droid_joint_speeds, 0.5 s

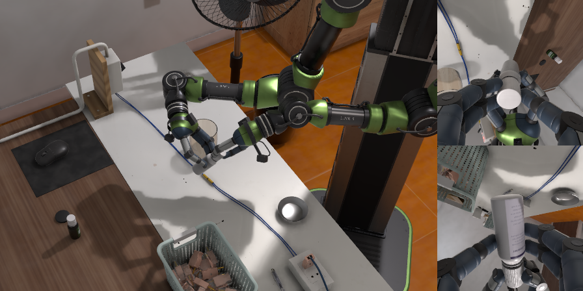R joints 81 6 84 -98 102 -41, 311 -498 224, 48 72 -50, -87 31 -39, 26, tips 0 -21 144, 12 22 146, -12 22 146. L joints -73 24 75 -34 -31 -118, 307 -462 265, 8 -63 -77, 75 -48 46, 18, tips 0 19 145, 12 -17 146, -12 -16 146. Torso joints 728. Camera 1376 -243 1593, -63 -13 -77, -24 97 3

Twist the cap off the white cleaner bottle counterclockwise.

[0.00, 0.00, 0.00, 0.00, 0.00, 0.00, 0.91, 0.000, 0.000, 0.000, 0.000, 0.000, 0.000, 0.000, 0.000, 0.000, 0.00, 0.00, 0.00, 0.00, 0.00, 0.00, 0.69, 0.000, 0.020, 0.001, 0.000, -0.027, 0.001, 0.000, -0.030, 0.001, 0.000]
